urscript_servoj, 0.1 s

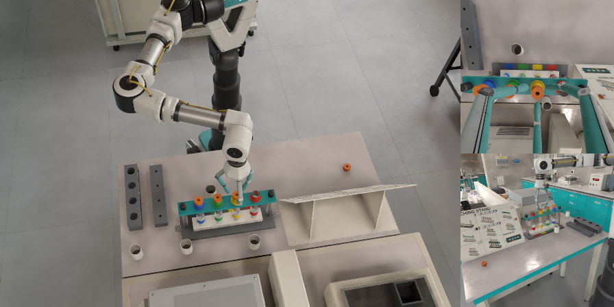R joints 90 49 -93 101 88 -86 7, 605 -257 210, 2 0 -100, 70 71 2, 44, tips 0 -28 199, 24 14 199, -25 14 199. Torso joints 490. Base. Camera 1296 -630 1624, -50 25 -83, 44 90 1
servoj([1.5641, 0.8520, -1.6285, 1.7546, 1.5342, -1.4948, 0.1163])
rq_move(191)
set_thumb([0.000, -0.028, 0.199])
set_index([0.024, 0.014, 0.199])
set_middle([-0.025, 0.014, 0.199])
set_torso([0.490])
set_base([0.000, 0.000, 0.0000])

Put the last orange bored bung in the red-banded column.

servoj([1.5951, 0.7997, -1.6027, 1.7634, 1.5639, -1.5412, 0.1752])
rq_move(187)
set_thumb([0.000, -0.030, 0.199])
set_index([0.026, 0.015, 0.199])
set_middle([-0.025, 0.015, 0.199])
